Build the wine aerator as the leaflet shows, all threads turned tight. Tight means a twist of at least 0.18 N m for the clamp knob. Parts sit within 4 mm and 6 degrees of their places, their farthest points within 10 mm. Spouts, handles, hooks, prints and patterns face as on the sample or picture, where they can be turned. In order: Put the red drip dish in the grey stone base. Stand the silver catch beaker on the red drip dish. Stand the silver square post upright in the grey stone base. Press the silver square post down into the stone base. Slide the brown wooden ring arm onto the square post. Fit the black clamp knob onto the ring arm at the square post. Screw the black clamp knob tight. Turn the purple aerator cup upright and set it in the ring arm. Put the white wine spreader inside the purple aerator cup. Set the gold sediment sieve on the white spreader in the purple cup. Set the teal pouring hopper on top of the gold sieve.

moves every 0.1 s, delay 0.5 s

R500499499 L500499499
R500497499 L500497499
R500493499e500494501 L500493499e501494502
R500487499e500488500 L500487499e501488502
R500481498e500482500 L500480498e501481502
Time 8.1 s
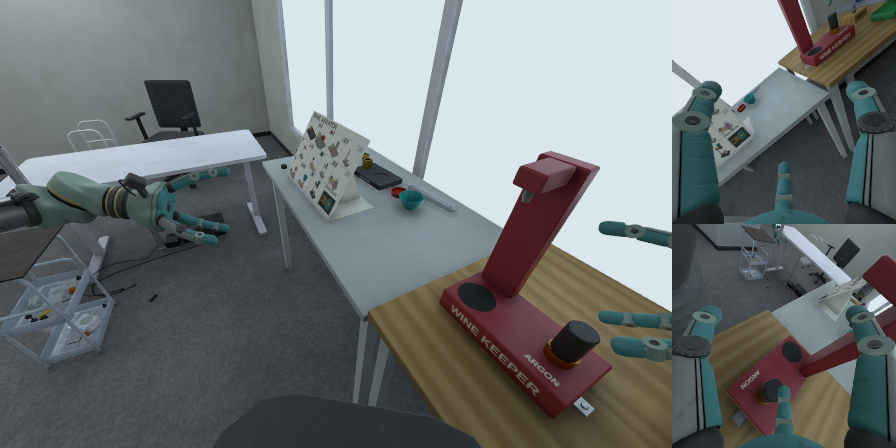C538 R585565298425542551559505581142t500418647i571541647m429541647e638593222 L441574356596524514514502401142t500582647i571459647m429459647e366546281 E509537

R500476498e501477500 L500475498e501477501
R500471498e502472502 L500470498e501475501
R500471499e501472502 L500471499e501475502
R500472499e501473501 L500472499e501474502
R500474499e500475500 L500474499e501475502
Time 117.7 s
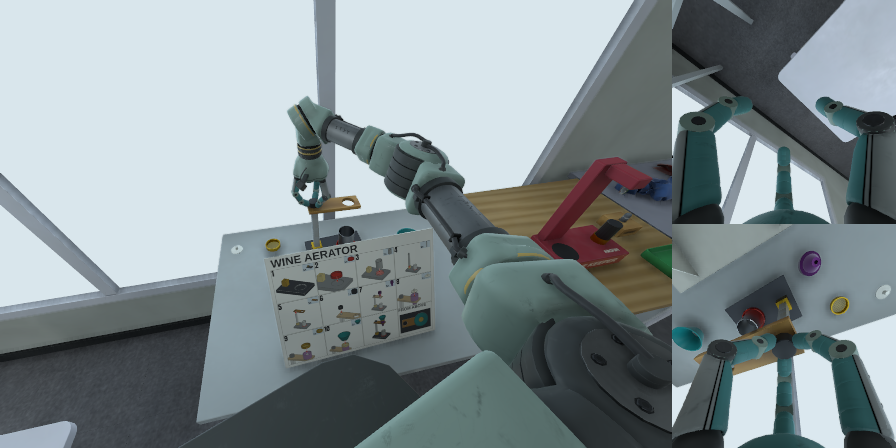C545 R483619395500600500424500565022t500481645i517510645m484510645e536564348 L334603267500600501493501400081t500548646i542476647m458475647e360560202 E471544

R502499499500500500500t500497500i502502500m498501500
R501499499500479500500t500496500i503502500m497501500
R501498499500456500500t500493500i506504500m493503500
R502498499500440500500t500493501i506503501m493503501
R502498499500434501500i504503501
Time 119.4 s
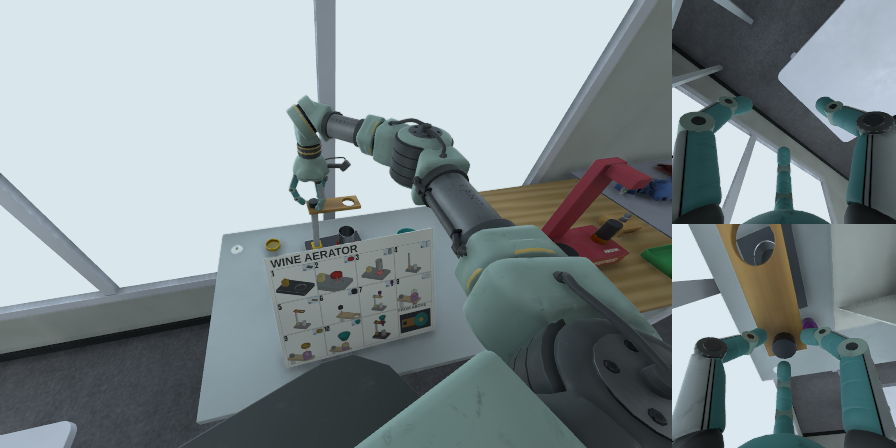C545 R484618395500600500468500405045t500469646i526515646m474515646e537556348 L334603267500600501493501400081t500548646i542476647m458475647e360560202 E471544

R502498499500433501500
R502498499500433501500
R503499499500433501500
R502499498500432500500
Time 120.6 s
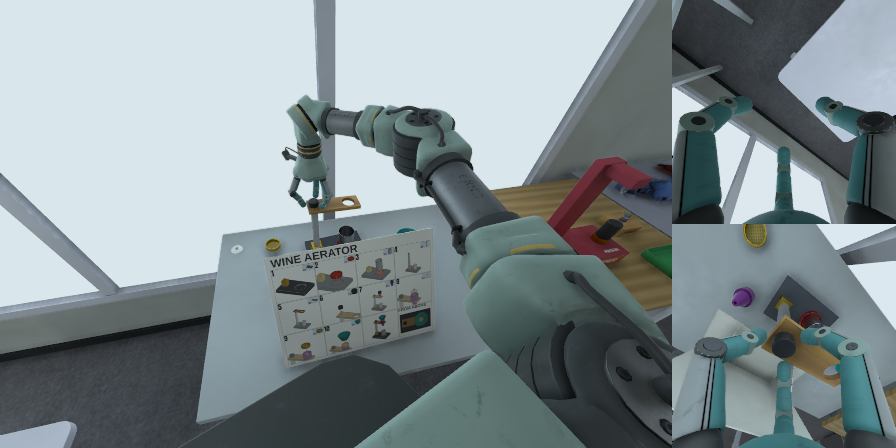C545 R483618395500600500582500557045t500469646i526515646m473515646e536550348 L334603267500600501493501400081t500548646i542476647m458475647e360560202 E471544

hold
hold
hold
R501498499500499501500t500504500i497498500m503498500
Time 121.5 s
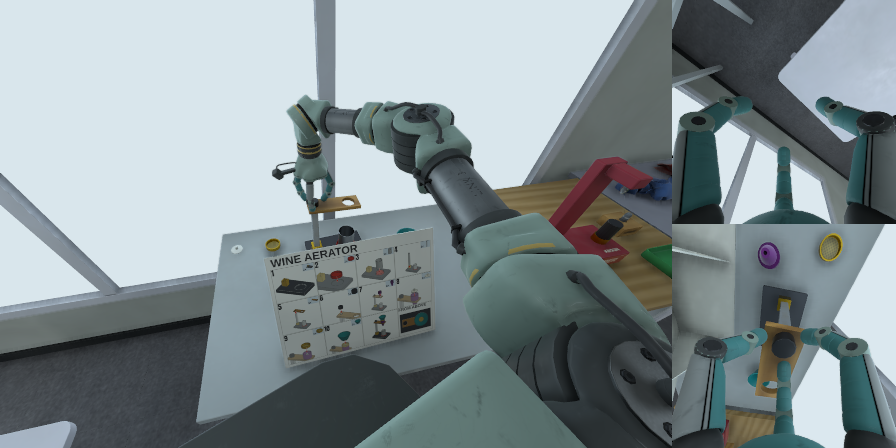C545 R484618395500600500505500600045t500470646i526515646m474515646e536549348 L334603267500600501493501400081t500548646i542476647m458475647e360560202 E471544

R502499499500561500500t500524488i471484482m529483482
R501499499500566500500t500530481i464480470m536479470
R501499499500566500500t500528483i466481473m533480473
R501498499500567500500t500526484i468482475m532481475
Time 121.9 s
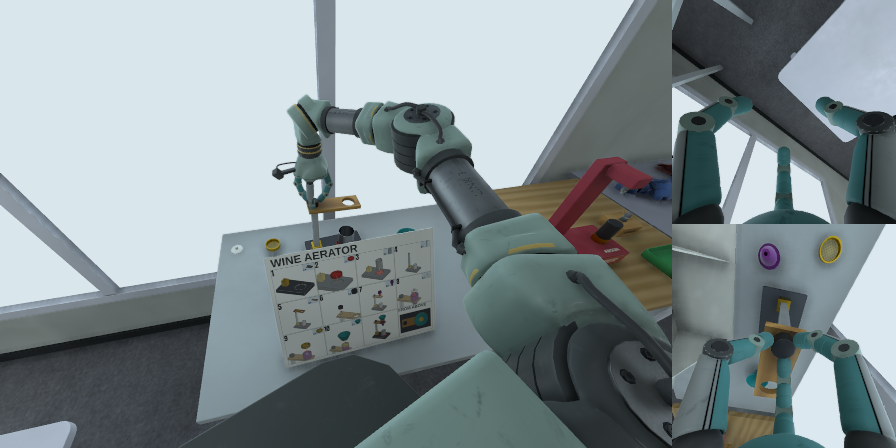C545 R483618395500600500507500600029t500477646i519511645m480511645e536549348 L334603267500600501493501400081t500548646i542476647m458475647e360560202 E471544

R502498498500567500500t500525485i469482476m531482476
R502498498500567500500t500524485i470483477
R502498499500567500500t500524486m530482477e496509500
R502498499500567500500
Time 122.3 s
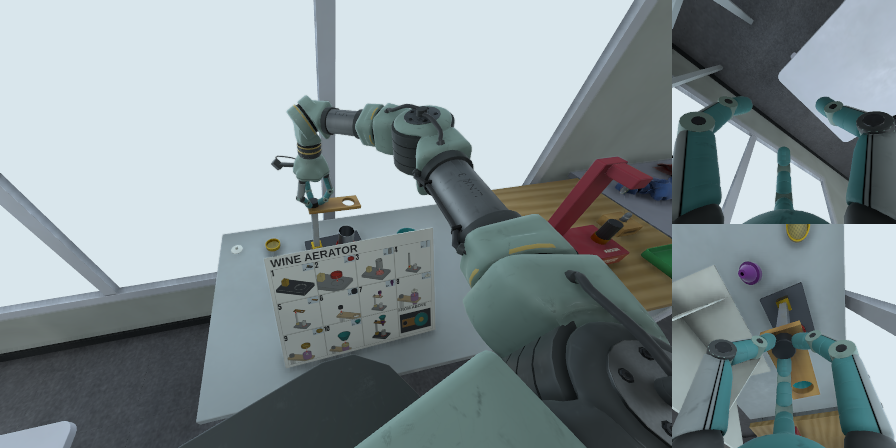C545 R483618395500600500572500570022t500481645i516509645m483510645e536550348 L334603267500600501493501400081t500548646i542476647m458475647e360560202 E471544

R502499499500567500500
R501499498500566500500
R501498498500566500500
R501499498500567500500
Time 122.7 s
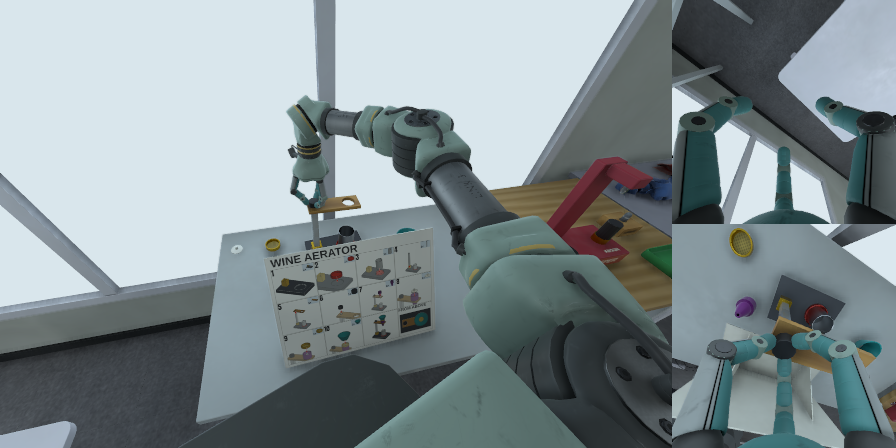C545 R483618395500600500600500494022t500481645i516509645m484510645e536552348 L334603267500600501493501400081t500548646i542476647m458475647e360560202 E471544

R501499499500567500500
R501499499500567500500
R501498499500567500500
R501499499500567500500
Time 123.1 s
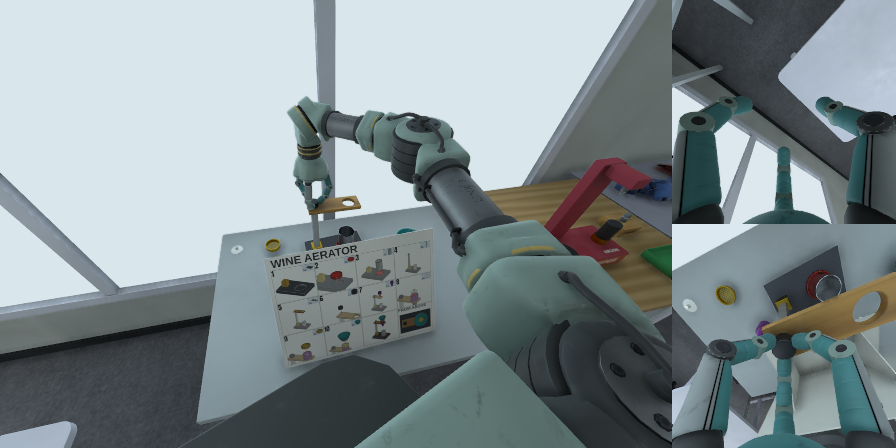C545 R483619395500600499556500417022t500481645i516509645m483510645e537554348 L334603267500600501493501400081t500548646i542476647m458475647e360561202 E471544

R502499499500567500500
R502499498500566499500
R502499498500566499500e493510499
R501499498500567500500
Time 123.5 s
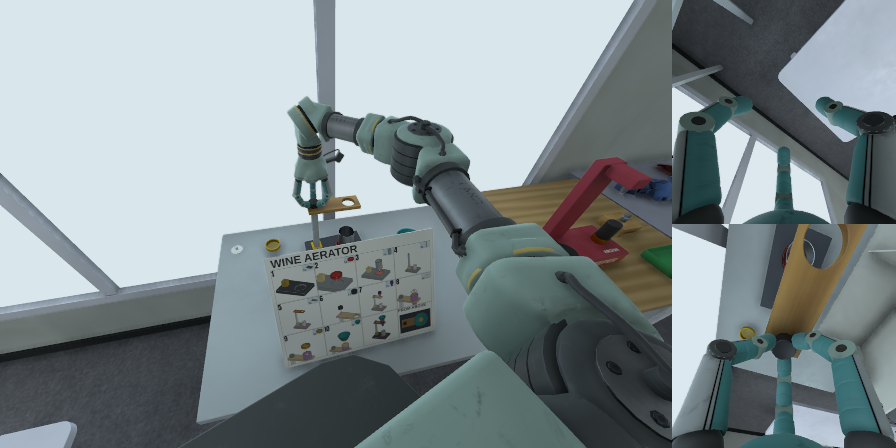C545 R483619395500600499486499401022t500481645i516509645m484510645e537556348 L334603267500600501493501400081t500548646i542476647m458475647e360561202 E471544

R501499499500567500500
R502499499500567500500
R502499499500567500500
R502499499500563500500
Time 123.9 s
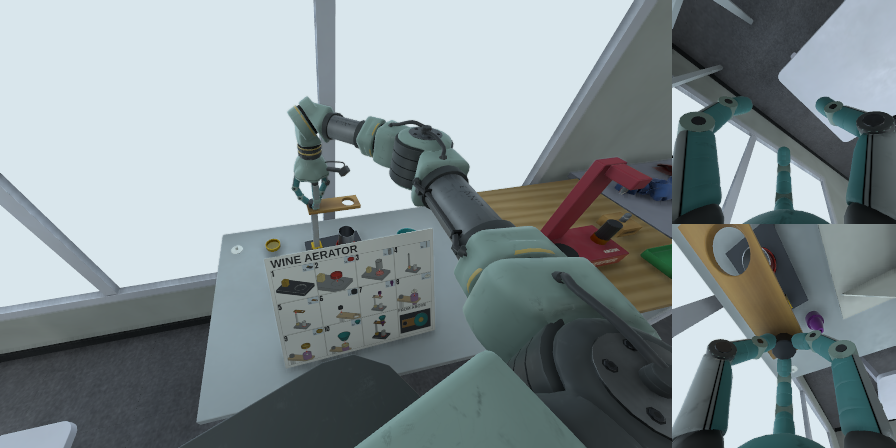C545 R483619395500600500418500443022t500481645i516509645m483510645e537559348 L334603267500600501493501400081t500548646i542476647m458475647e360560202 E471544

R502499499500544500500m530481476
hold
Rt500522488i472484480m528482480
R502499499500501500500t500516492i478488486m521486486
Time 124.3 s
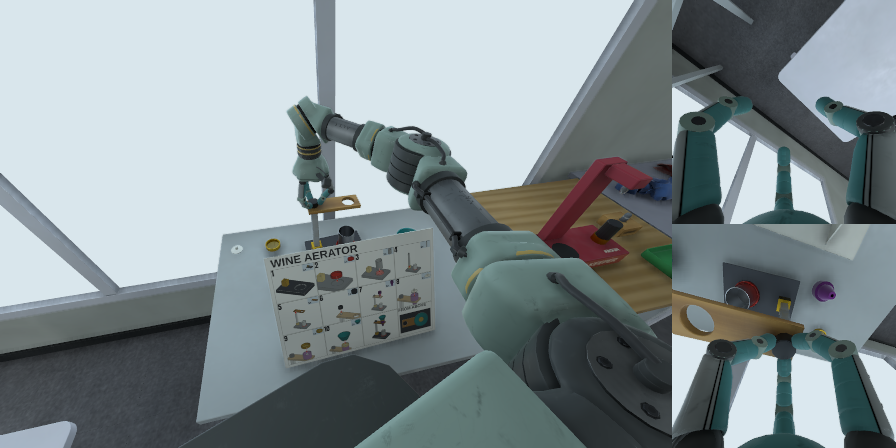C545 R483619395500600500402500522022t500481645i516509645m483510645e536561348 L334603267500600501493501400081t500548646i542476647m458475647e360560202 E471544

hold
Rm522486486
Rt500513494i483490490m517490490
R502499499500501500500t500505498i494497497m506496497
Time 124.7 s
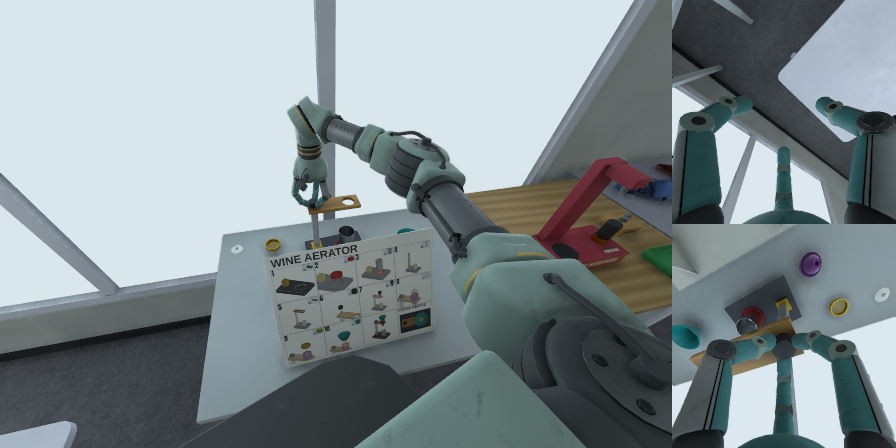C545 R483619395500600500424500565022t500481645i516509645m483510645e536563348 L334603267500600501493501400081t500548646i542476647m458475647e360560202 E471544

R502499499500503500500t500499500i501500500m499500500
R502499499500504500500t500498500i502501500m499501500
R502499499500500500500t500497500i502501500m498501500
R501499499500479501500t500496500i503502500m497502500
R501498499500456501500t500493501i507504501m493504501
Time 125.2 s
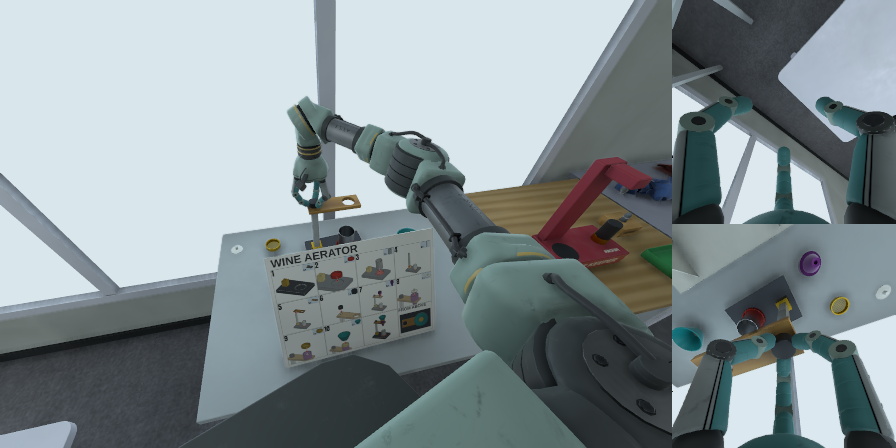C545 R483619395500600500424500565023t500480645i516509645m483510645e536563348 L334603267500600501493501400081t500548646i542476647m458475647e360560202 E471544

R502497499500440501500i506504501
R502497499500434500500t500496501
R502498499500433500500i502502501
R501499499500432500500t500498500
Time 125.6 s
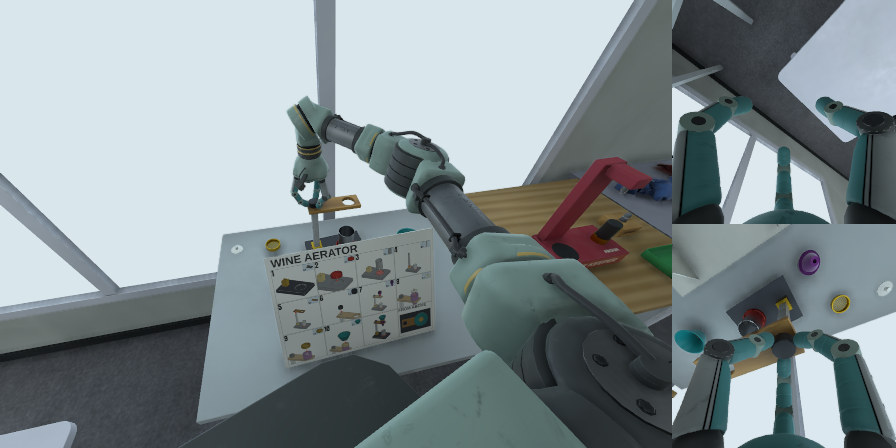C545 R483619395500600499425501566029t500477645i519511645m481511645e536562348 L334603267500600501493501400081t500548646i542476647m458475647e360560202 E471544

R502499499500433501500
R502498499500433501500i501500500
R502499498500433501500
R501498499501432500500
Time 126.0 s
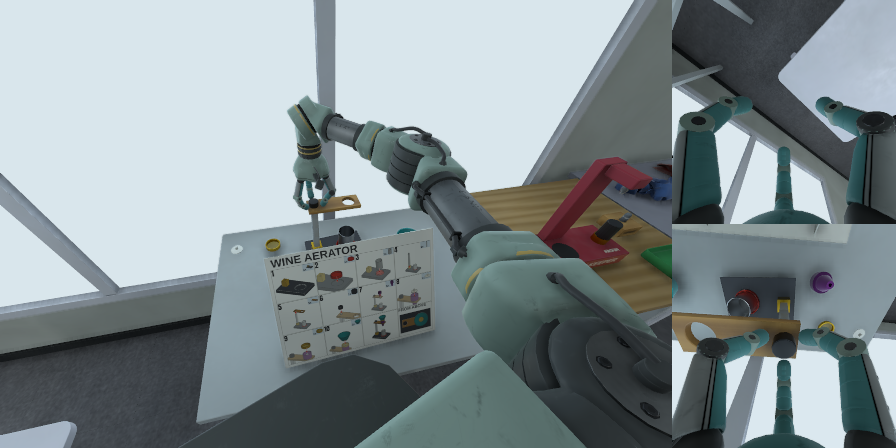C545 R483618395500600499400500501042t500471647i525514646m475515646e536559348 L334603267500600501493501400081t500548646i542476647m458475647e360560202 E471544

R502499499501432500500
R502499499500433500500
R502499498500433501500e495499500
R501498499500433501500
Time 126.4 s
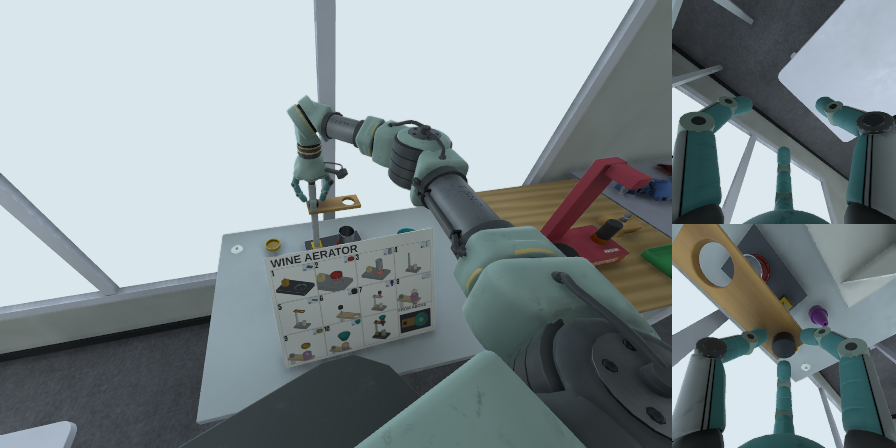C545 R483618395500600499432499427044t500469646i526515647m474515646e537557348 L334603267500600501493501400081t500548646i542476647m458475647e360560202 E471544

R502499499500433501500
R502499499500433500500
R502499499500432500500
R501499498500432500500
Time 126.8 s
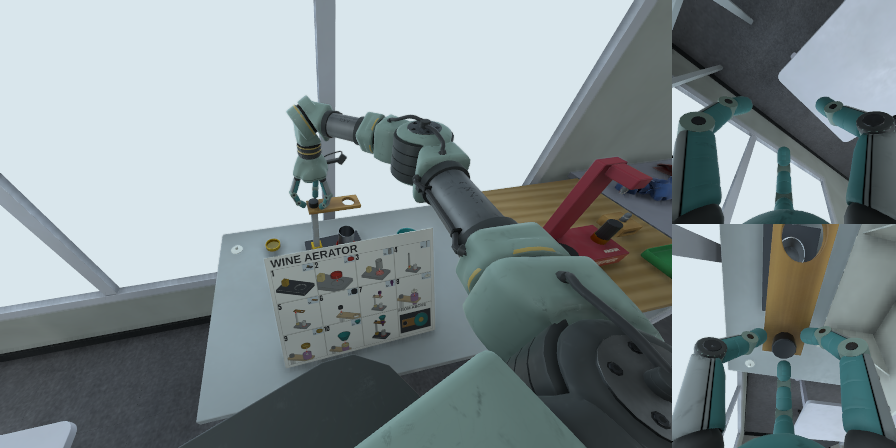C545 R483618395500600500509500400044t500469646i527515647m474515646e537554348 L334603267500600501493501400081t500548646i542476647m458475647e360560202 E471544

R501499498500433500500
R502498499500433501500
R502498499500433501500
R502499499500433501500
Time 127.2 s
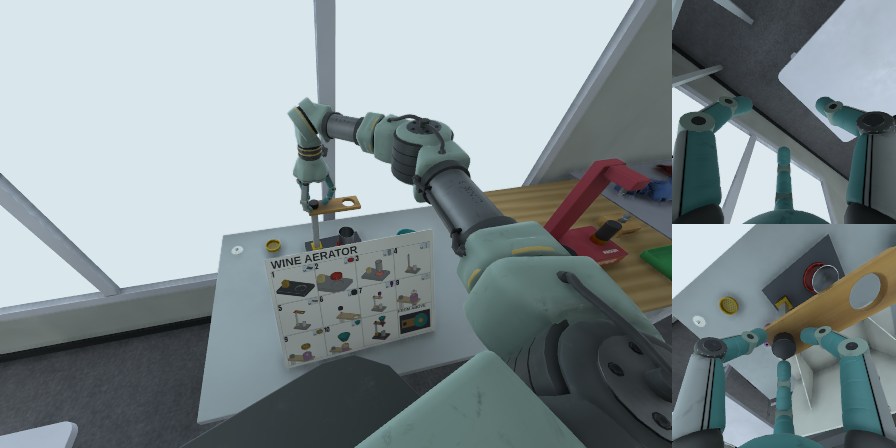C545 R483619395500600500586500448044t500469646i527515647m474515646e536554348 L334604267500600501493501400081t500548646i542476647m458475647e360561202 E471544

R502499499500433501500
R502499499500432500500
R502498499500432500500
R502499499500436500500
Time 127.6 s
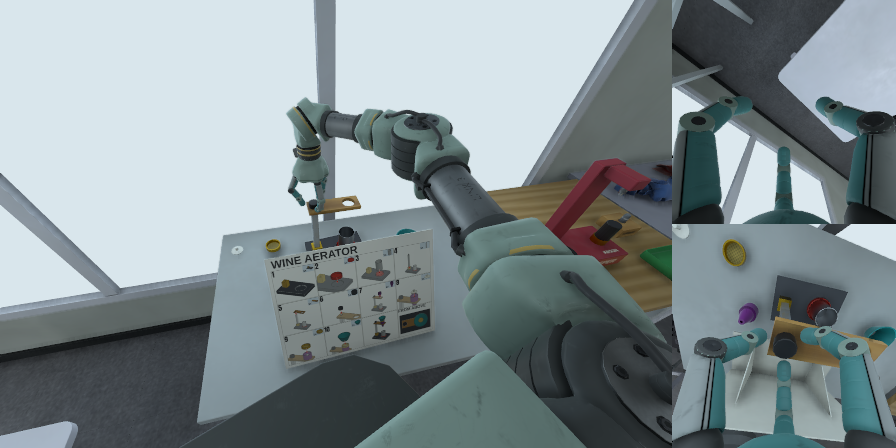C545 R483619395500600499598500519044t500469646i527515647m474515646e536552348 L334604267500600501493501400081t500548646i542476647m458475647e360561202 E471544

R502499499500456501500
R502499499
R502498499500494500500
hold
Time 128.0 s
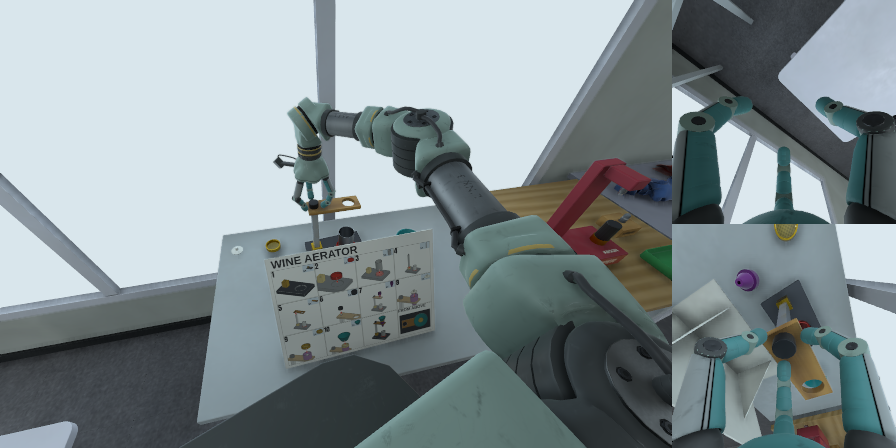C545 R483619395500600499552500585044t500469646i527515647m474515646e536550348 L334604267500600501493501400081t500548646i542476647m458475647e360561202 E471544

hold
R501499499501498500500t500504500i496498500m503498500
R501499499501497500500t500511500i490495500m509495500
R501500499501499500500t500508497i489494496m510494496
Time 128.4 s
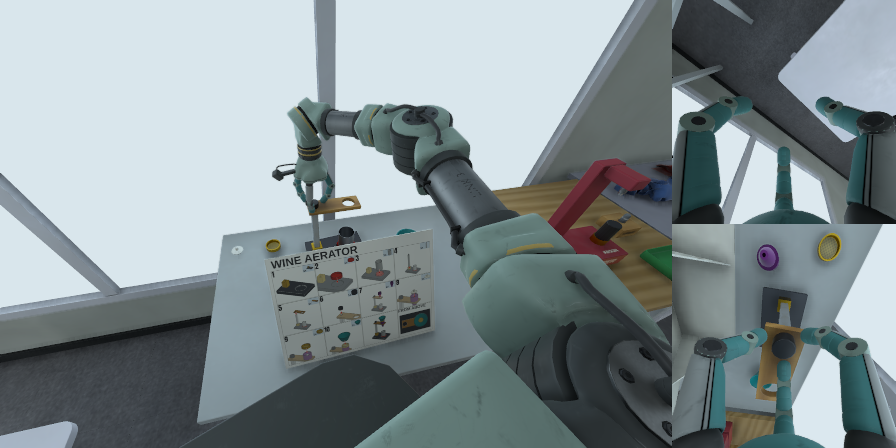C545 R483619395500600499506501600044t500469646i527515647m474515646e536549348 L334604267500600501493501400081t500548646i542476647m458475647e360561202 E471544

R502500499500506500500t500502500i498499500m501499500
R502500498500525500500t500501500i498499500m502499500
R501499498500546501500t500514495i484491492m516491492e497509500
R501499498500561501500t500523489i472484482m528484483
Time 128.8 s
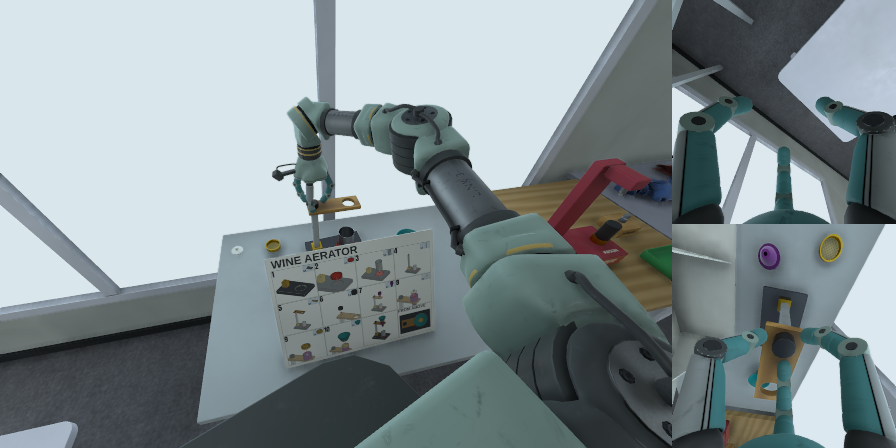C545 R483619395500600500504500600041t500472646i525514647m476514646e536549348 L334604267500600501493501400081t500548646i542476647m458475647e360561202 E471544

R502499499500566501500t500523488i472484481m528483481
R502499499500567500500t500523487i472484479m529483479
R502499499500567500500t500525485i469482476m531481476
R501499498500567500500t500527484i467482474m533480474
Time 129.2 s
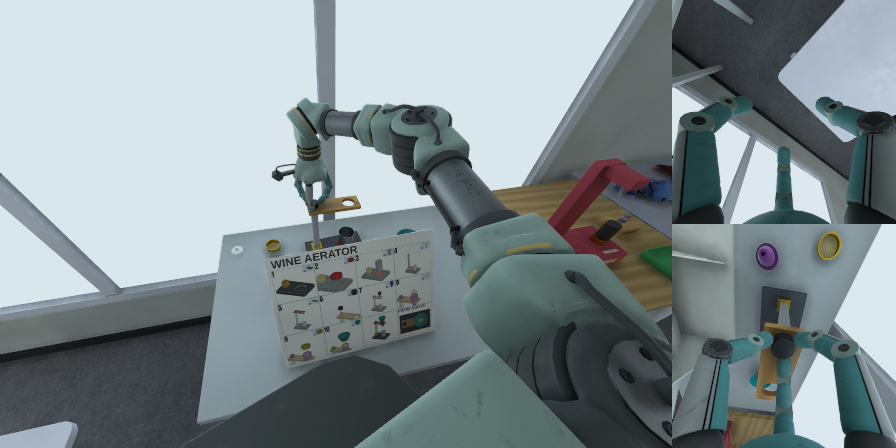C545 R483620395500600500520500598027t500478646i518511646m481511646e536550348 L334604267500600501493501400081t500548646i542476647m458475647e360561202 E471544

R501498498500566500500i468482474
R501498499500566500500t500526484
R501499499500567500500i468482475m532480475
R501499498501567500500
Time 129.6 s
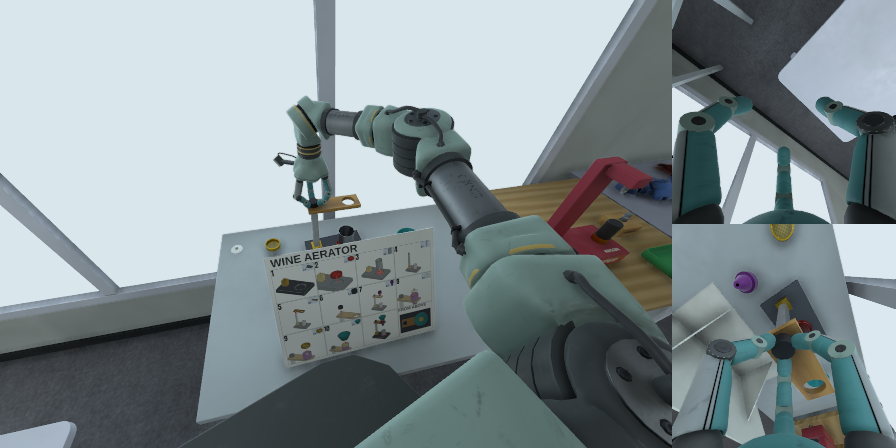C545 R483619395500600500590500544022t500481645i516509645m483510645e536551348 L334603267500600501493501400081t500548646i542476647m458475647e360560202 E471544

R502499498501567500500
R502498498500567500500
R502499499500567501500
R501499499500567500500
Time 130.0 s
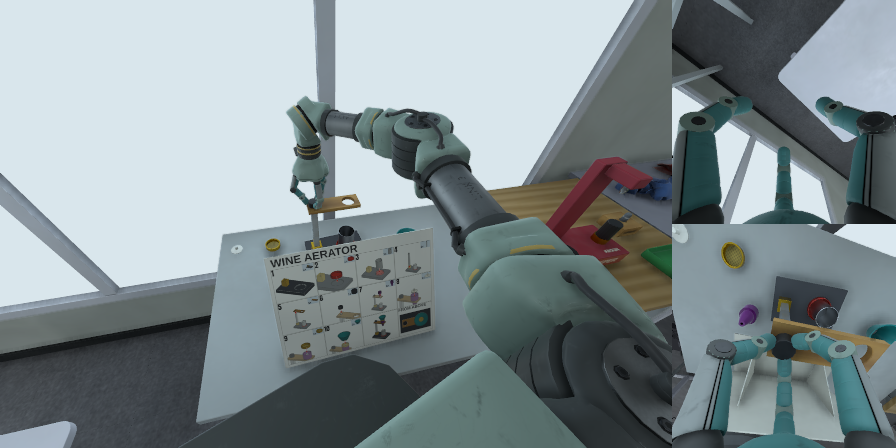C545 R483619395500600500597500475022t500481645i516509645m483510645e536552348 L334603267500600501493501400081t500548646i542476647m458475647e360560202 E471544

R501499499501566500500e494511499
R501499499500567500500
R502499499500567501500
R502499499500567501500
